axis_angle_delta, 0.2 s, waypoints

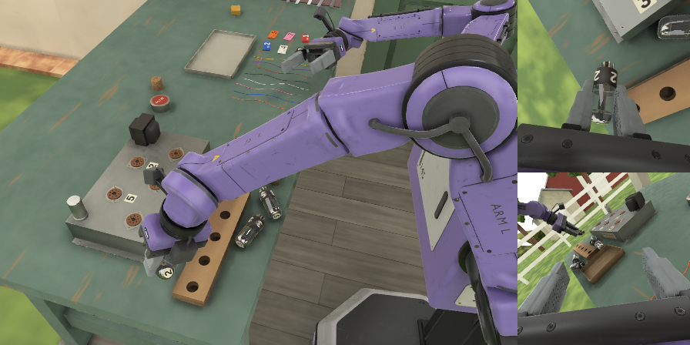R 376 -417 124, 61 79 -7, 71 -58 -41, 94. L 568 154 84, 39 6 -92, -75 -57 -35, 27. Camera 351 507 697, 10 -69 -72, -99 -14 0

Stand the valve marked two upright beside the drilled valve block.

right position: 0.0 0.0 0.0
left position: -1.5 -1.6 -0.1; rotation: 0.72 0.35 -0.60 20.2; gripper: 1.7
